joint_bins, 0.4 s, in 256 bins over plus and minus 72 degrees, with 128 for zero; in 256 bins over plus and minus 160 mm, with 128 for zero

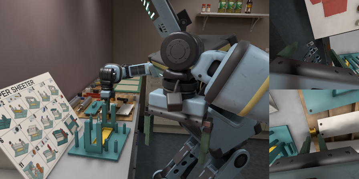R joints 90 59 -64 128 -101 99 83, 403 -264 59, 0 -1 -100, -32 -95 1, 26. L joints 150 89 -93 127 -72 112 -93, 329 418 240, 0 0 -100, 70 -71 -1, 110. Torso joints 378. Base. Camera 506 747 471, -24 -93 -27, -97 24 3

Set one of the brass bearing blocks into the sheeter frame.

125 127 126 127 124 126 127 59 128 128 128 128 128 128 128 255 128 128 128 128
